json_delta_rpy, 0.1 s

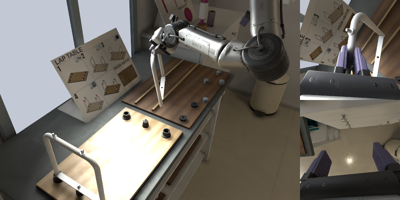R 200 -378 220, 42 6 -91, 14 -99 0, 94. L 322 383 298, 71 -27 -65, -70 -40 -60, 16. Base. Camera -226 1188 760, 46 -65 -60, -81 -58 1

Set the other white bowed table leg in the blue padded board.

{"left": {"position": {"x": -5.8, "y": 18.0, "z": 1.5}, "rotation": {"roll": 0.5, "pitch": -0.8, "yaw": 5.6}, "grip": 0.00}}
